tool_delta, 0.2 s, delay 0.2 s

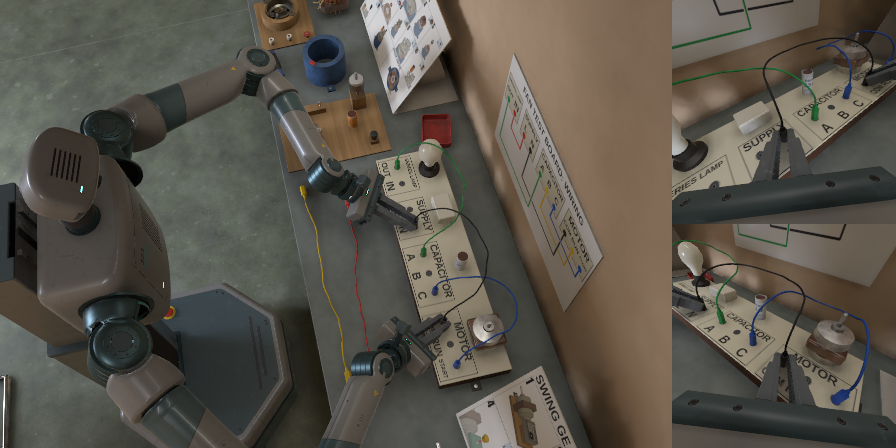R 125 1493 484, 62 57 55, 67 -1 -74, 14. L 69 1496 750, 78 57 -25, -31 1 -95, 14. Base. Camera 1555, -7 89 45, 100 8 0

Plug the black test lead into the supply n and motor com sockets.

R500500502500498501486 L500500501500498500486 B500500500
